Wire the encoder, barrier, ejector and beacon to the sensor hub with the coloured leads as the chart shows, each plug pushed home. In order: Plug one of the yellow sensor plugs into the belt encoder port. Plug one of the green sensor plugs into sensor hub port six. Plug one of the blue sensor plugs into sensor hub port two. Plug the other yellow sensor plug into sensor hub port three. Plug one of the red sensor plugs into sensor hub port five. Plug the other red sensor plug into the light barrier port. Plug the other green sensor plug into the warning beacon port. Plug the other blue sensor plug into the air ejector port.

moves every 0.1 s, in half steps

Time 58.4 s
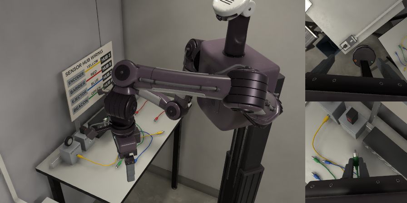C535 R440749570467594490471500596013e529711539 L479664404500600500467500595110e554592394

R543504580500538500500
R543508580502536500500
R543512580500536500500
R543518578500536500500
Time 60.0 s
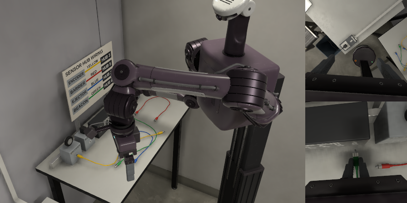C535 R457776613470594516546500589013e553712566 L479664404500600500467500595110e553592394

hold
hold
hold
hold
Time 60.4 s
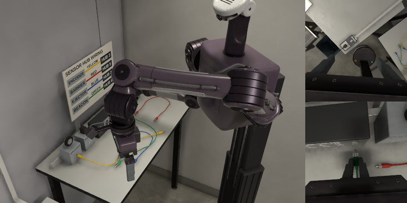C535 R457776613469594516545500589013e553712566 L479664404500600500467500595110e553592394

R496498502
R492498506
R490498506
R490498506
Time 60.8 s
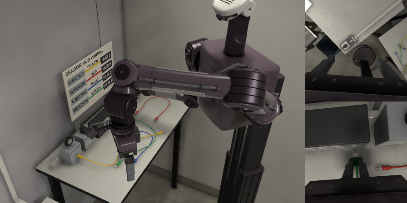C535 R456776614470594516545500589013e551712567 L479664404500600500467500595110e553592394

R490496504
R490496504
R492498504
R488496504
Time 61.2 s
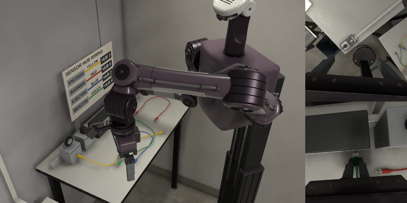C535 R454776615470594516546500589013e549712568 L479664404500600500467500595110e553592394

R486498507
R482498509500500502500
R480498509
R482496509
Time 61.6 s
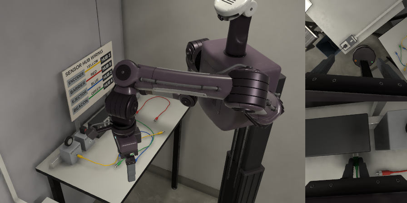C535 R452776616471595515546500589013e546711569 L480664404500600500468500595110e553592394

R486496507
hold
hold
hold
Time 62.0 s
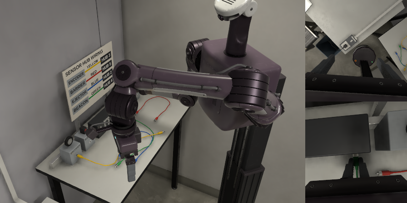C535 R452776616472595515546500589013e546711569 L480664404500600500467500595110e553592394

hold
R492496502500500504517
R500496500
hold
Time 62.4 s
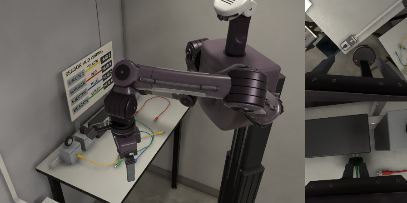C535 R452776616471595515546500589013e546711568 L479664404500600500467500595110e553592394

R500496498
hold
hold
hold
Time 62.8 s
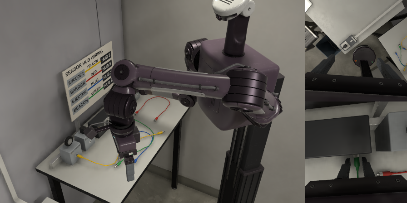C535 R451776616470594515546500589030e547711568 L479664404500600500467500595110e554592394

R504498500
hold
hold
hold
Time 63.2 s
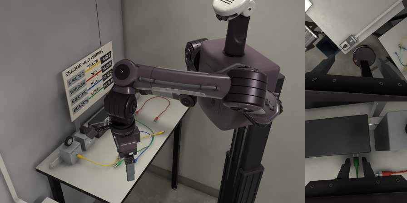C535 R452776616470594515546500589030e547711568 L479663404500600500467500595110e553592394

R508476496500498502500
R512454490500494502500
R513454477502484500500
R511464468502472500500
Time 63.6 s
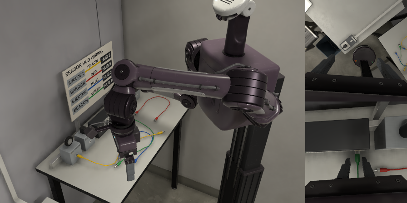C535 R453769613469594514540500592030e549712565 L479664404500600500467500595110e554591394

R508474460500466502500
R506482454500464502500
R506488450500462502500
R504490448500462502500
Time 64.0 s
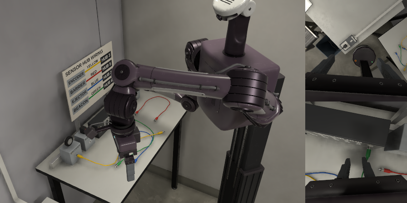C535 R455765603465593505514500599030e549713560 L479664404500600500467500595110e553592394

R502492448500464502500
R504496450498464502500
R504498450498464502500
R502498448498462502500
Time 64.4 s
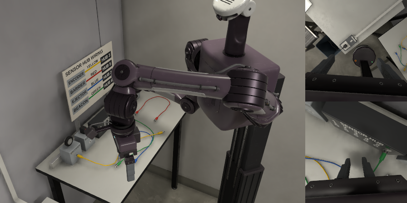C535 R455764592463593495486500599030e548714557 L479664404500600500467500595110e554592394

R502498448498462502500
R502500448500464502500
R502500448500464502500
R504498450498464500500
